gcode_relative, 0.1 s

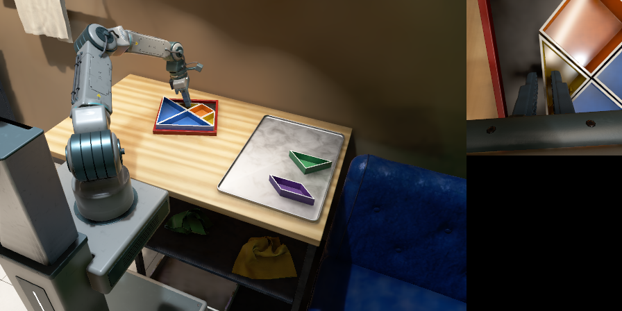R 697 92 40, 8 -23 -97, -92 -39 1, 15. Base. Camera -472 -555 834, 73 27 -63, 38 -92 4

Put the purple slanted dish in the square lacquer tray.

G91 G1 X-0.8 Y-1.1 Z13.2
